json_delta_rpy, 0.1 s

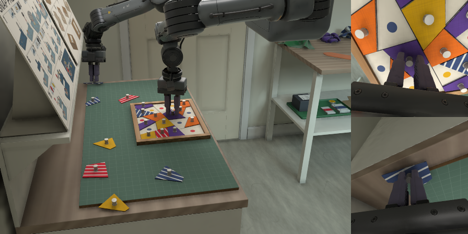R 652 -429 877, 7 29 -95, -97 26 0, 11. L 370 -22 888, 0 -1 -100, 92 -40 0, 21. Base. Camera 574 1246 1499, -15 -88 -44, -99 17 -1

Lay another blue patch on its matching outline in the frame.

{"right": {"position": {"x": -2.3, "y": -0.3, "z": 4.1}, "grip": 0.00}, "left": {"position": {"x": 0.0, "y": -0.5, "z": 2.7}}}
